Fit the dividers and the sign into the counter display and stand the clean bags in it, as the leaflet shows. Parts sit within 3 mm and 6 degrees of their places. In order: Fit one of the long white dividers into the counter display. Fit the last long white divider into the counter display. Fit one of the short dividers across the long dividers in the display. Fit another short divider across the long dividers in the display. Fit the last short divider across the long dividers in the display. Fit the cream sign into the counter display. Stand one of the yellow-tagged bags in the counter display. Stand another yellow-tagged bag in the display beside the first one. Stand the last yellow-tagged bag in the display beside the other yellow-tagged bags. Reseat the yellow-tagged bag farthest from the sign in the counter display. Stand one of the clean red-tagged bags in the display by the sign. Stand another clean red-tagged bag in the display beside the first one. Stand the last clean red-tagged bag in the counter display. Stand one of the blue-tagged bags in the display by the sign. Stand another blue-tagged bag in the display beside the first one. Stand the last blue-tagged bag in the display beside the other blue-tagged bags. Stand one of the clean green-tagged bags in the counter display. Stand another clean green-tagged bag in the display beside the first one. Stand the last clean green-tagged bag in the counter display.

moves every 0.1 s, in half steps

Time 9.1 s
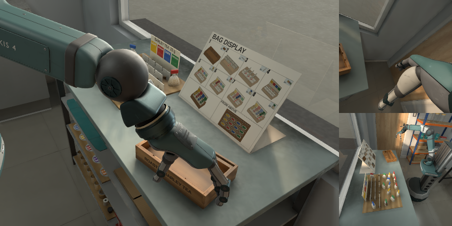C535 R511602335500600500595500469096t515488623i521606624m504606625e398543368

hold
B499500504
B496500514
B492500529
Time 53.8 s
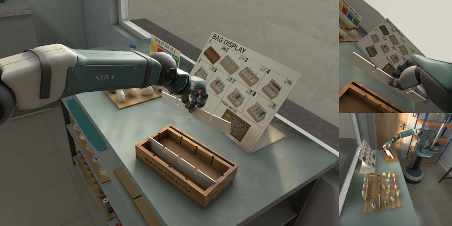C535 R521618421513598516573479565000t515539625i521552625m504555625e432558334

Rt502508497i499495498 B455500501
B460500501
B465500501
B471500501
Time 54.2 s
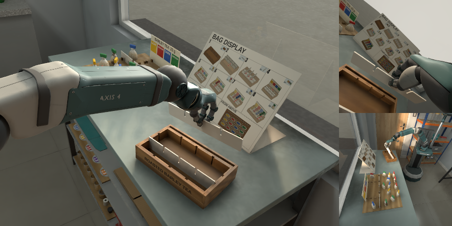C535 R526618406513598516573479566000t515539624i521552625m504555625e437558317

B477500500
B484500500
B490500500
hold
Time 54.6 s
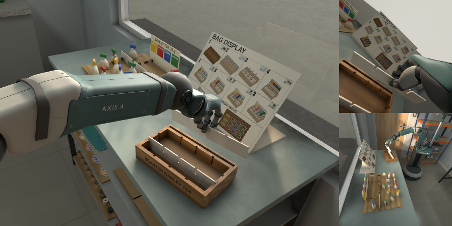C535 R528618400513598516572479566000t515539624i521552625m504555625e440558310

hold
hold
hold
hold
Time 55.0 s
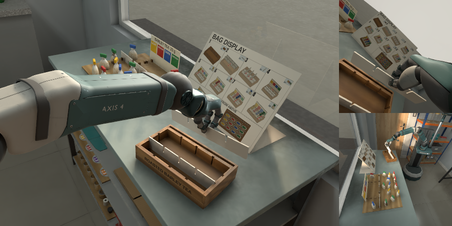C535 R528618400513598516572479566000t515539624i521552625m504555625e440558310

R491514507499500502500
R480530516498498506500
R470548526496498509500
R461556531495498511500
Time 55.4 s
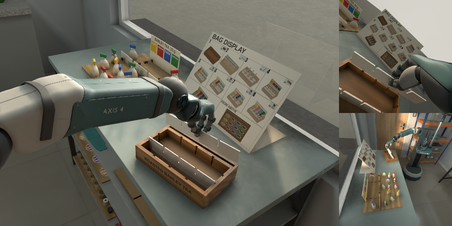C535 R523626404508599514573484567000t515539624i521552625m504555625e440560312

R465550527496498509500
R475534518498498506500
R487516510
hold
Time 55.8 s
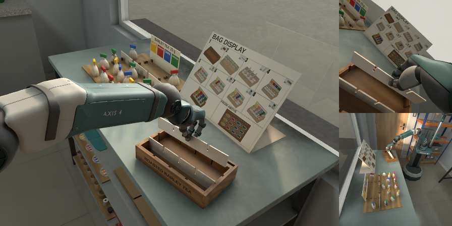C535 R519632407505599513572488568000t515539624i521552625m504555625e440562315

hold
hold
R500514500501502503500
R500528500500504506500
R503532499500504506500
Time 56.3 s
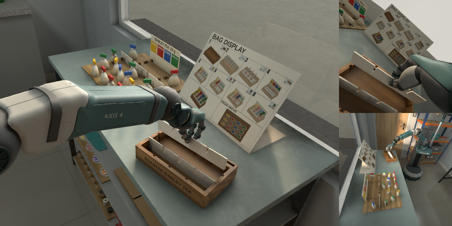C535 R518635407503599513574489567000t515539624i521552625m504555625e440563316

R503528499
R501520498502502501500
R501516498
R501512498500500500500
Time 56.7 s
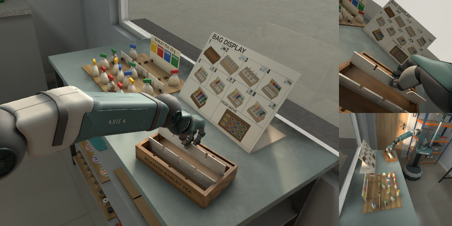C535 R519640407502599513575490565000t515539624i521552625m504555625e441565317

R500510500
hold
hold
hold
hold
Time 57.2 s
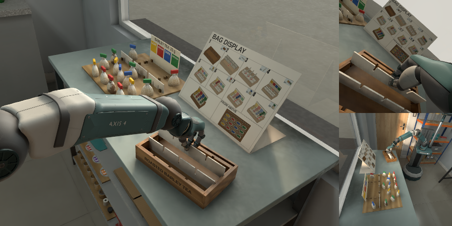C535 R519641407502599513575490566000t515539624i521552625m504555625e442565317

R500500500
R500504500
R500510500
R500512500
R500512500
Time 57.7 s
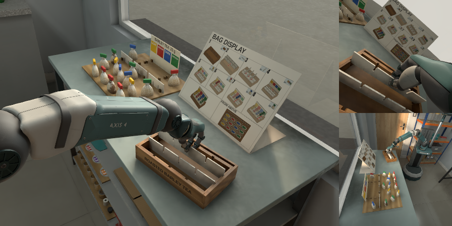C535 R519643407502599513575490566000t515539624i521552625m504555625e442566317

R500512500
R500512500
R498512499
R498512499
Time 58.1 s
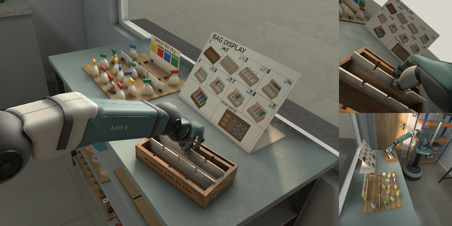C535 R519645407502599513575490566000t515539624i521552625m504555625e442566318

R500512500
R500510500
R500510500
hold
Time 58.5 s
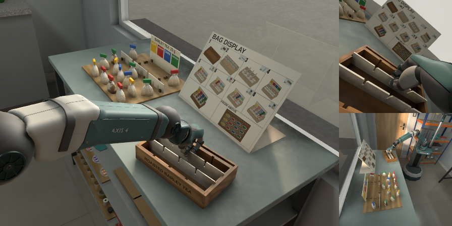C535 R519648407502599513575490566000t515539624i521552625m504554625e443567318

hold
Rt501506499i500496499m500499500
Rt500502500i500499500
Rt500499500i500501500m500501500
Rt500496500i500503500m500503500
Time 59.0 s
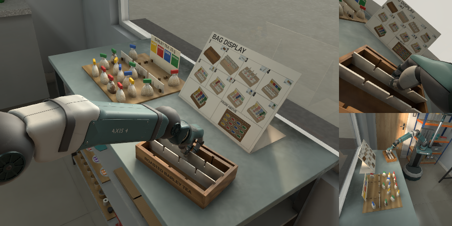C535 R519648407502599513575490566001t515538625i521553626m504555625e443567318

Rt500495500i500507500m500506500
Rt500493499i500510499m500507500
Rt500495500i500507500m500504500
Rt500498500i500503500m500502500
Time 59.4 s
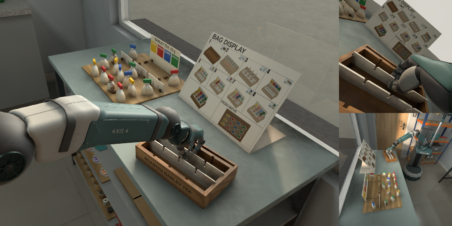C535 R519648407502599513575490566015t515532624i521562625m504562625e443567318

R500496500
R500482500
R499468502t500499500i500501500m500502500
R496456505501502503500
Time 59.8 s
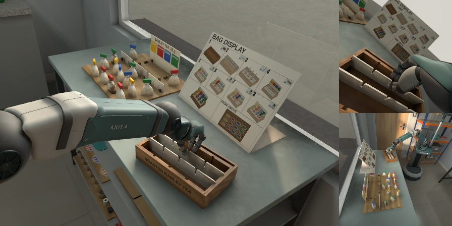C535 R518644408501599513575490566016t515532625i521562625m504563625e442566318

R490454513502504505500m500501500
R478462532507510514500
R465474548511516520500
R460482555512518522500
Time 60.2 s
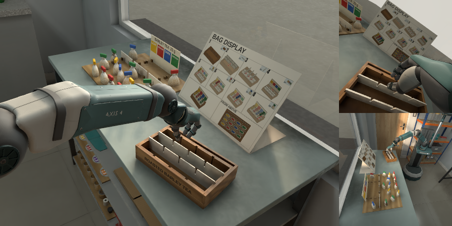C535 R513636415492598519581495558017t515531625i521563626m504563625e440566319

R460482550510518522500
R469486539508514518500
R478490526504510510500
R488496512502504505500
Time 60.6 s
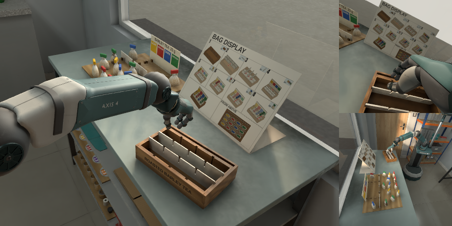C535 R507634423483595525586502550017t515531625i521563626m504563625e439569323

hold
hold
hold
B502500500
B507500500
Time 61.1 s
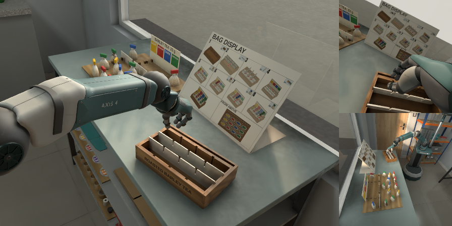C535 R506633423483595525586502550017t515531625i521563626m504563625e439569323

R499500502 B515500500
B523500499
B530500499
B537500498
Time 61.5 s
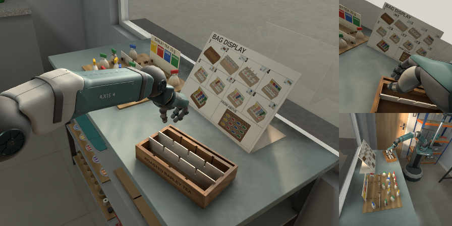C535 R504633432483595525587502550017t515531625i521563626m504563625e436569332

B543500498
R499502502 B549500498
B555500498
B560500497
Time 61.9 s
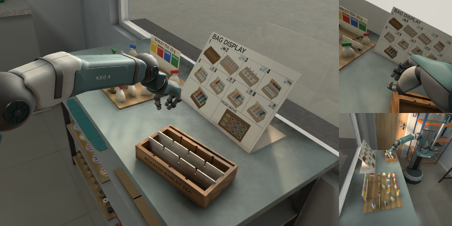C535 R498633451483595525587502550017t515531625i521563626m504563625e430569351

B563500497
B567500497
B570500497
B572500497
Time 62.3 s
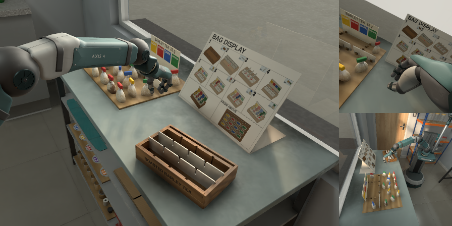C535 R492633474483595525587502549017t515531625i521563626m504563625e422569378

B572500497
B572500497
B572500497
B571499497
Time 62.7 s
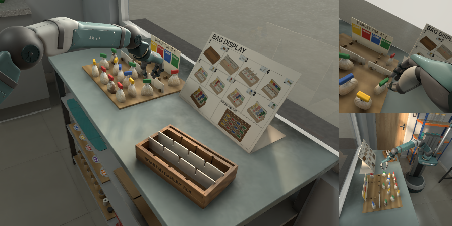C535 R483634506484595525588502548017t515531625i521563626m504563625e413569408

B568499497
B565500498
B562500500
B558500498
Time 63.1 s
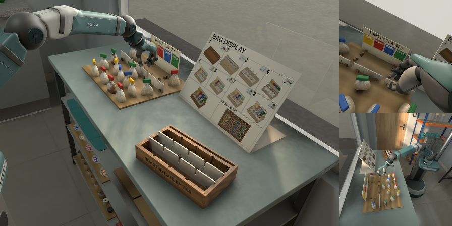C535 R476634533484595525588502548017t515531625i521563626m504563625e406569435

B552500498
B546500498
B541500498
B534500498
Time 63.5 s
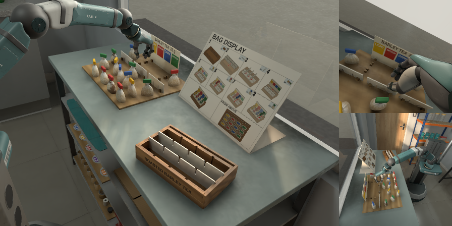C535 R472634552484595525588502547017t515531625i521563626m504563625e401569454

B527500499
B519500499
B511500500
hold
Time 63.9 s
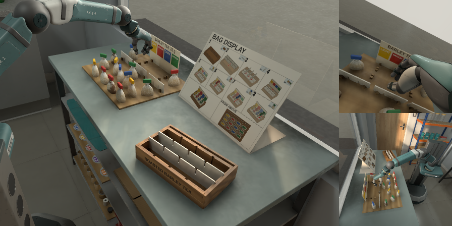C535 R470634560484595526588502547017t515531625i521563626m504563625e398569463

hold
hold
hold
R487506516500498500500
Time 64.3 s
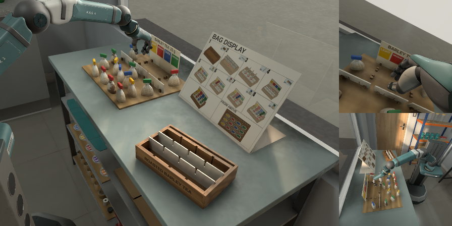C535 R470634560484595526588502547017t515531625i521563626m504563625e398569463

R473512534500494500500
R458518554501490498500
R447520565503488499500
R453518556502490501500
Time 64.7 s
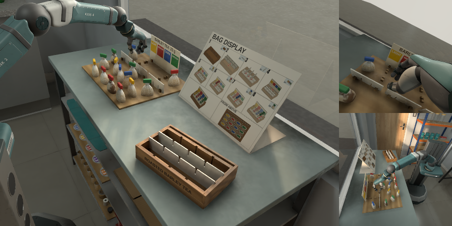C535 R461637570483595525585501553017t515531625i521563626m504563625e396573468

R464514539502494501500
R481506520
R492502508500498500500
hold
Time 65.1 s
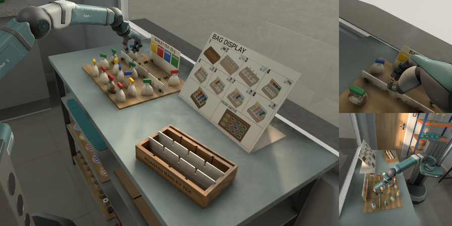C535 R457639575482595525583502555017t515531625i521563626m504563625e395576471

hold
R501512498
R501526498
R503542499
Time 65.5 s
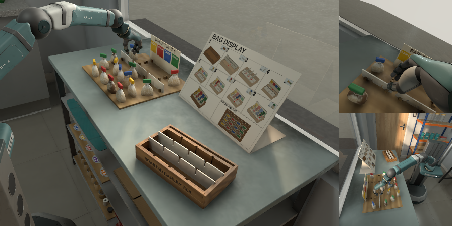C535 R457642575482595525583502555017t515531625i521563626m504563625e396577471

R500548500
R500542500
R500530500
hold
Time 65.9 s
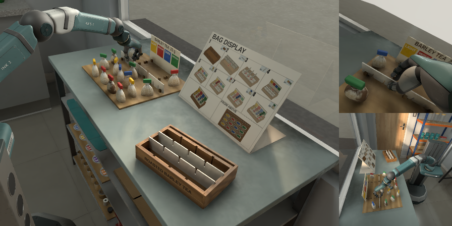C535 R457650575482595525583502555017t515531625i521563626m504563625e396580472

hold
R500500500
Rt500506500i500495500m500495500
hold
Rt500506500i500494500m500495500
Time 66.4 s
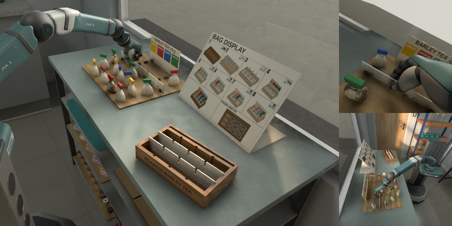C535 R457651575482595525583502555010t515534625i521560626m504560625e396580472

Rt500506500i500494500m500495500
Rt500505500i500494500m500495500
Rt500506500i500494500m500495500
Rt500502500i500498500m500495500
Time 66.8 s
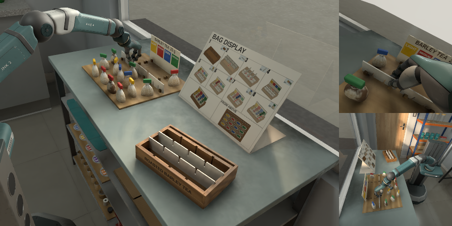C535 R457651575482595525583502555001t515539625i521554626m504555626e396580472

Rt500506498i500496498m500499499
Rt501509496i499495497
hold
Rt501509497i499494498m500497499
